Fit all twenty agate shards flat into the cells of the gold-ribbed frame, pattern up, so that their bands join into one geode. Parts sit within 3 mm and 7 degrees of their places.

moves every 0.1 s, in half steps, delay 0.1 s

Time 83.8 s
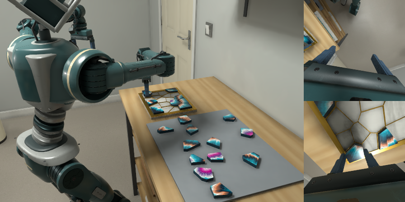C526 R485645565500600499507499400055e506581495 L404591582500600500411500546110e332556590

R500512500
R500508500
hold
R500502500498500499507
hold
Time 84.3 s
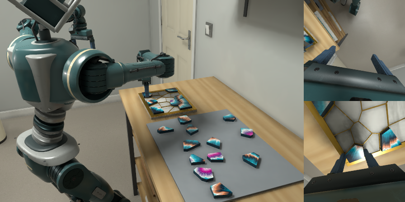C526 R485647565500600499507499400055e505582495 L404591582500600500411500546110e332556590

R500500500500500500500
hold
hold
hold
R500490500
R501480496500498500500
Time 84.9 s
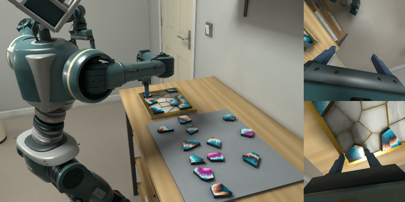C526 R485647565500600499507499400062e505582495 L404591582500600500411500546110e332556590

R508474480500492500500
R519474460500486500505
R532476430500476500500
R541478406500466500500
R549484387500460500500
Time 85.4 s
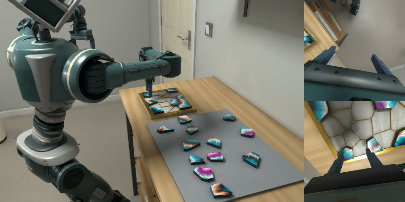C526 R491641552500600499524499403067e515578482 L404591582500600500411500546110e332556590

R554488377500456500500
R554494372498456499500
R552496370498454499500
R552500370498454499500
R550500369500454500500
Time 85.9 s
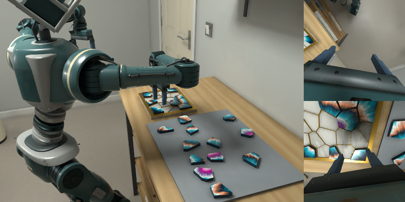C526 R504638519501600499560499420067e524576448 L404591582500600500411500546110e332556590

R549502367499454502500
R549500367498454501500
R549500368498454499500
R547500368498454499500
R545502367498456499500
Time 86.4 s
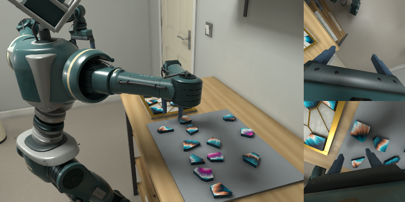C526 R516638484500600499587500451067e516574410 L404591582500600500411500546110e332556590

R545502365498456499500
R543500365500454500500
R541500364500454500500e410492404
R541500364498454499500e410498418
R540500364498454499500e413498436
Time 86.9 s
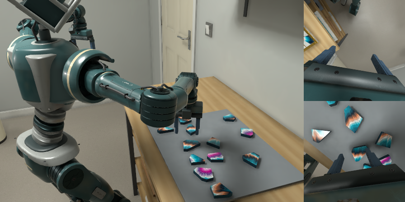C526 R527639449500600500599500490067e493572383 L403591582500600500411500546110e332556590

R540500364498454499500e418492448
R538502363498452499500e427494459
R536506362498452499500e438496471
R535510364500454500500e450494478
R530516373500458500500e461500484
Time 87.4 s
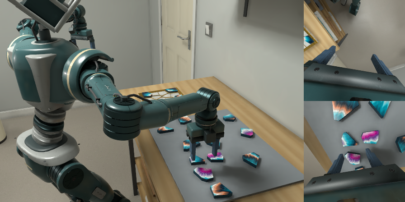C526 R536640413499600500595501530067e475570373 L403591582500600500411500546110e332557590

R526516387498462499500e476504490
R521518410498468499500
R516514434498476499500
R510508459500486500500
R505504476500492500500
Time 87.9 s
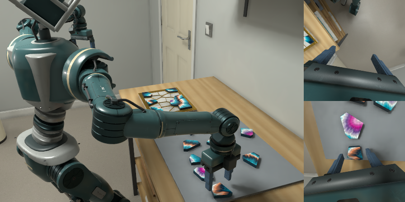C526 R541643391499600500585501553067e471571372 L404591582500600500411500546110e332556590

hold
R501500498
R500500500
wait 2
R500508500
R500518500
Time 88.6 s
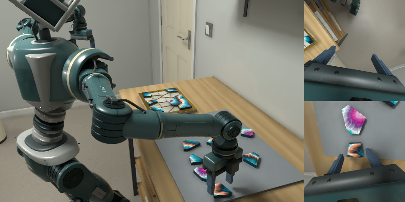C526 R541644390499600500584501554067e471571372 L404591582500600500411500546110e332556590

R500522500
R500520500
R500514500
R502508501
hold
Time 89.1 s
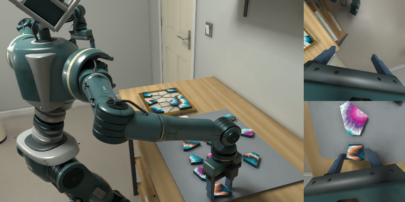C526 R541648390499600500584501554067e472571372 L404591582500600500411500546110e332556590

hold
R500500500500500500482
hold
hold
hold
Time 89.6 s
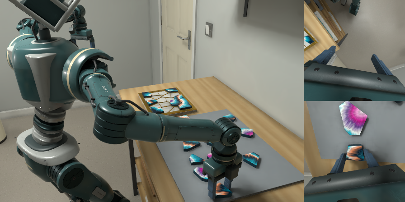C526 R541649390499600500584501554053e473571372 L404591582500600500411500546110e332556590

hold
hold
R498486499
R499474504
R495470522500506500500e494498498
R490472545500510500500
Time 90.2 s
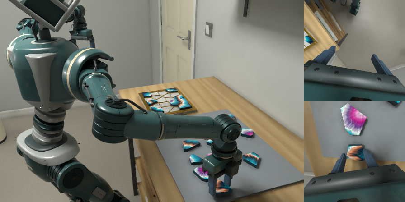C526 R541645391499600500585501553052e472571372 L403591582500600500411500546110e332556590

R483472576500516500500
R479474602499522502500e515496505
R475480624499528502500e532504512
R474486632500530500500e543506517
R471492637502532501500
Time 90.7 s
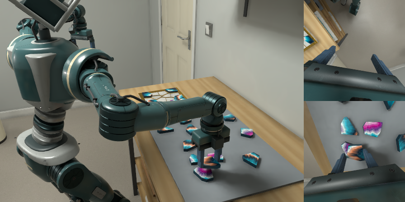C526 R535639418499600499594501535052e478570374 L404591582500600500411500546110e332556590

R472494640502532501500
R472498638502532501500
R473500636502532501500
R472500638502532501500
R471500637500532500500
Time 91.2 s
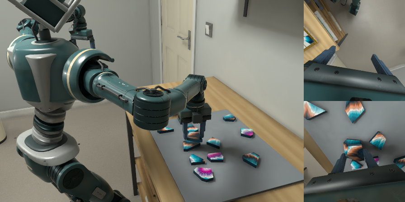C526 R529638451499600499600501510052e494571384 L404591582500600500411500546110e332556590

R470500639500530500500
R472498638502530501500
R473498636502532501500e573508618
R471500635502532501500e560506627
R471498637500532500500e550500632
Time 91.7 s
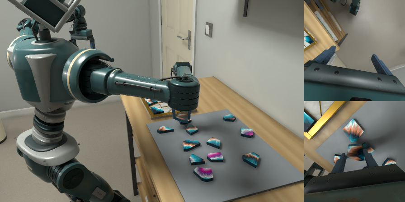C526 R522638491499600499598500479052e519574417 L404591582500600500411500546110e332556590

R471500637500532500500
R472500640500532500500
R471500637502530501500
R471498637502530501500
R473500636501530498500
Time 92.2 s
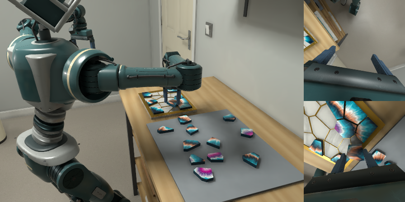C526 R515638527499600499588500453052e524575454 L404591582500600500411500546110e332556590

R472504638501532498500
R473510636502532499500
R474514626502528501500
R478518613500524500500
R483516591501520498500
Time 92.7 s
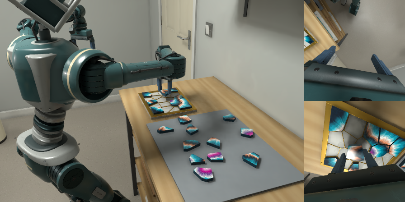C526 R508641560499600498573499432052e512578487 L404591582500600500411500546110e332556590

R487514569502516499500
R495510544502510499500
R498506527500506500500
R500504513
R500502506500502500500
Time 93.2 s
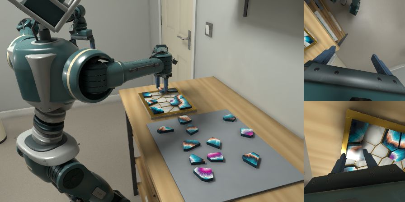C526 R506643572500600498566499425052e503580498 L404591582500600500411500546110e332556590

hold
hold
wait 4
R500508500
R500514500
R500518500
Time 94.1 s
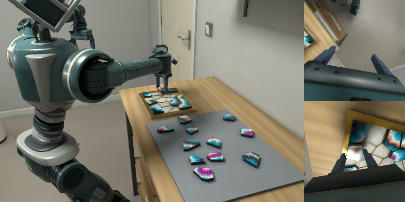C526 R506644572500600499566499425052e503581499 L404591582500600500411500546110e332556590

R500516500501500498500
R500512500
R498508499
hold
R500502500500500500510
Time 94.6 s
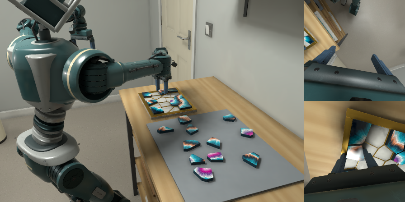C526 R506647572501600499566499425052e502582499 L403591582500600500411500546110e332556590

R502500501500500500507
hold
hold
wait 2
R498490499
R501480496
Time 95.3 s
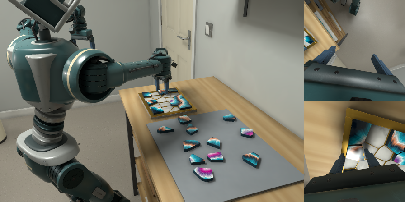C526 R506647572501600499566499425059e502582499 L404591582500600500411500546110e332556590

R508474481500494500500
R516476461500484500496
R526476435500472500500
R536480411500462500500
R543484394499456502500
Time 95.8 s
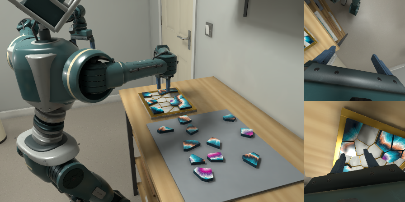C526 R509642564501600499574499433055e509579491 L404591582500600500411500546110e332556590

R548488385499452502500
R549492381498450499500e544486382
R547496381498448499500e534486383
R547500381500448500500e524492382
R548502379499450502500e514494379
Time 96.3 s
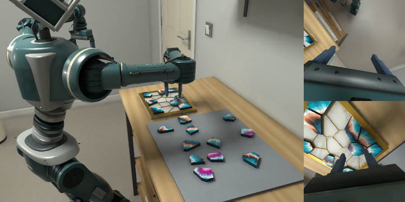C526 R520639535501600499595499470055e523575461 L404591582500600500411500546110e332556590

R549500379498450501500
R549500381498450499500
R548500383498450499500
R547500381500450500500
R547502381500450500500
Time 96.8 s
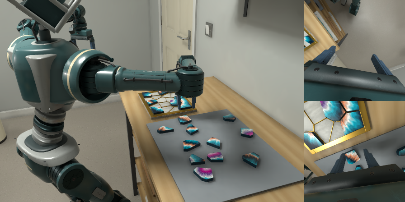C526 R534639500500600499598500519055e521574424 L404591582500600500411500546110e332556590

R549504381498448499500
R548508383498448501500
R546512382498450501500
R544514390500454500500
R539516401500458500500
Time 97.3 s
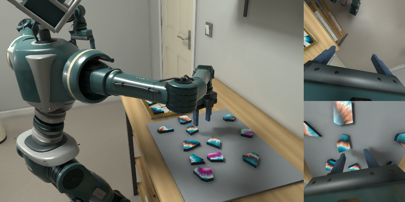C526 R544640472499600499582501557055e513574406 L404591582500600500411500546110e332556590

R530516423500466500500
R523512444498476499500
R515508465498484499500
R508504481
R502502492500496500500
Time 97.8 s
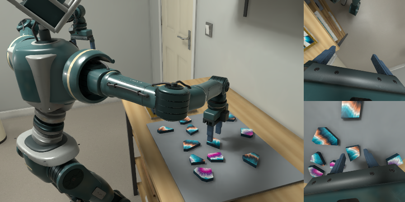C526 R552644453499600499563501578055e507573396 L404591582500600500411500546110e332556590

hold
hold
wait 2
R500510500
R500518500
R500522500
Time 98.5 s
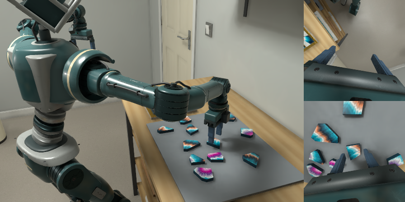C526 R552645452499600499562501578055e507573396 L404591582500600500411500546110e332556590

R500520500
R500514500
R500508500
hold
hold
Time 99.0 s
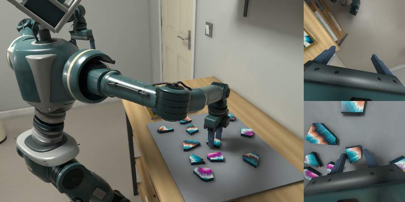C526 R552649452499600499562501578055e507573397 L404591582500600500411500546110e332556590

R500500500500500500483
hold
hold
hold
hold
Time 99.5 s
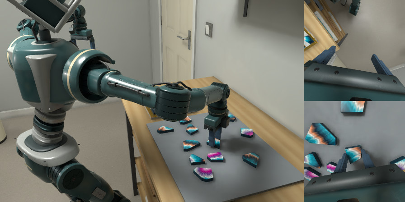C526 R552649452499600499562501578041e507573397 L404591582500600500411500546110e332556590

hold
R500488500
R499474504500502500500
R490468518500510500500
R480468538500522500500
R468470563499534502500
R459474586499546502500
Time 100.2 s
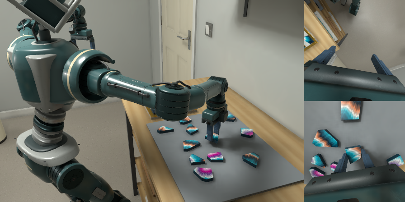C526 R549642457500600499571501571041e509573399 L404591582500600500411500546110e332556590

R449480604500556500500e538502553
R445486613500560500500e542500567
R442492616500562500500e543498578
R442496616500564500500
R442496616502564501500
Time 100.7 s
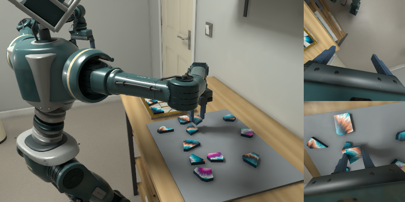C526 R536638486499600498596501527041e519574417 L404591582500600500411500546110e332556590

R442498616501564502500
R443500617499564502500
R444502615500564500500
R442500616500564500500e507498615
R442500616500564500500
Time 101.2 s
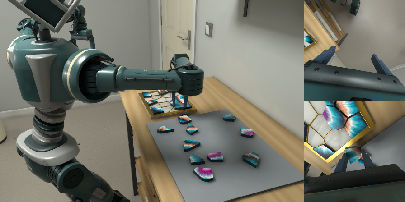C526 R521638516499600498596501471041e524575446 L404591582500600500411500546110e332556590

R443498617501564498500
R442500614501564498500
R442504614502564501500
R442510614502564501500
R447516605500558500500
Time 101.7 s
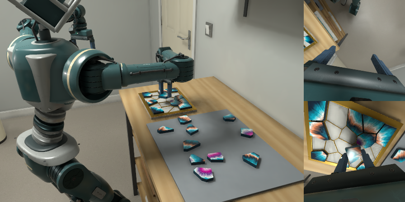C526 R506639547499600499564499423041e517577477 L404591582500600500411500546110e332556590

R454516595501552498500
R464514577501542498500
R472512558501532498500
R482510538502522501500
R491506522502512501500
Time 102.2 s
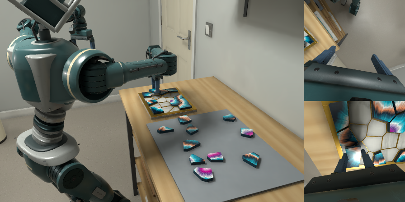C526 R496642567500600498530498405041e506579495 L404591582500600500411500546110e332556590

R497502510500506500500
R499502504
R499500502
R500500500
hold
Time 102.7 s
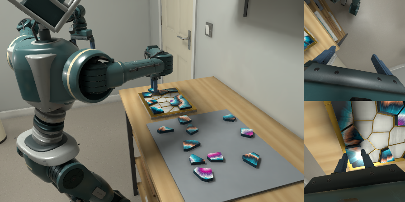C526 R495643570500600498526498403041e504580497 L404591582500600500411500546110e332556590

hold
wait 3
R500508500
R499514502
R499518502
R500516500
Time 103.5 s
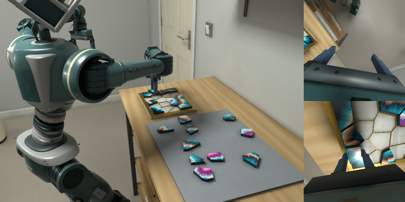C526 R495645570500600498526498403041e504581497 L404591582500600500411500546110e332556590

R500512500
R500508500
hold
R500502500500500500507
hold
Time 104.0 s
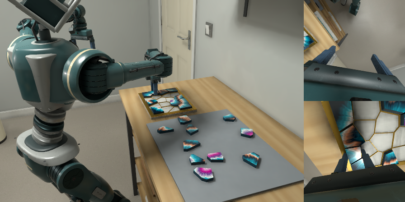C526 R495647570500600499526499403042e504582497 L404591582500600500411500546110e332556590

hold
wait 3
R500488500
R501478496
R505474478
R511476457500498500515
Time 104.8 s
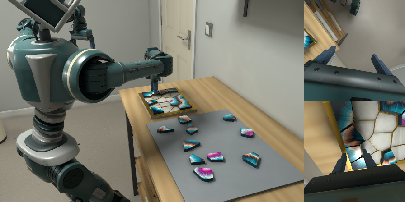C526 R495645569500600499526499403048e506580495 L403591582500600500411500546110e332556590

R522478427500494500500
R528480402500492500500
R534484383500490500500
R535488373500490500500
R537494367499490502500e543484373
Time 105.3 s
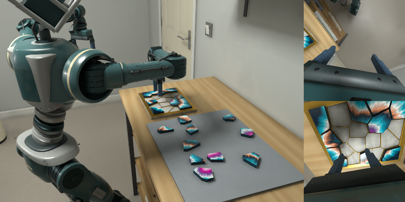C526 R501640549501600499531499405063e517578477 L404591582500600500411500546110e332556590

R537498367499490502500e531488365
R537498365498490501500e518492365
R539500366498488499500
R538502367498488499500
R539502366500490500500
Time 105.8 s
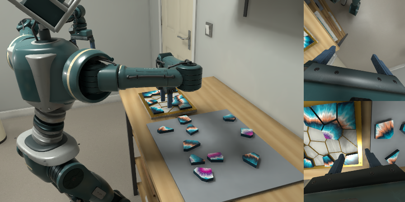C526 R510639514500600499540499408063e524575442 L403591582500600500411500546110e332556590

R537502365499490502500
R537502365498490501500
R537506367498490499500
R538512369498490499500
R535516377498490499500
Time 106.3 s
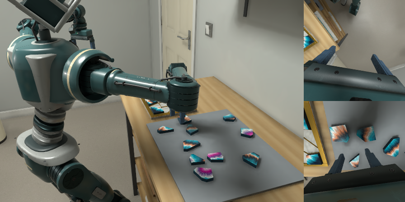C526 R520639476500600500549500413063e510573400 L404591582500600500411500546110e332556590

R531518390500492500500
R524516413500494500500
R517514436498494499500
R512508462e477502480 Le502500501
R506504479
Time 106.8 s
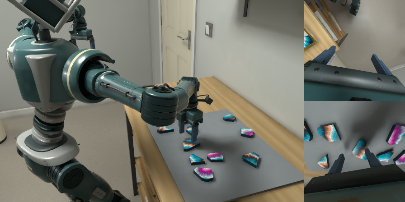C526 R526643452499600499555500416063e497571386 L403591582500600500411500546110e332556590

R502502492500500500500
R501502496
hold
hold
hold
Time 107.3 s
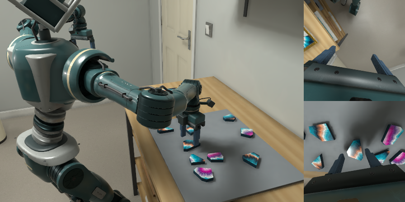C526 R527644451499600499555500416063e496571385 L404591582500600500411500546110e332556590

R500508500
R500518500
R500522500
R500520500
R500514500
R499508502
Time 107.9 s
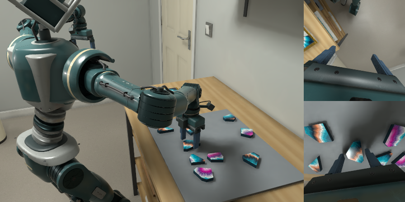C526 R527648451499600499555500416063e497571386 L404591582500600500411500546110e332556590

hold
hold
R500500500500500500483
hold
hold
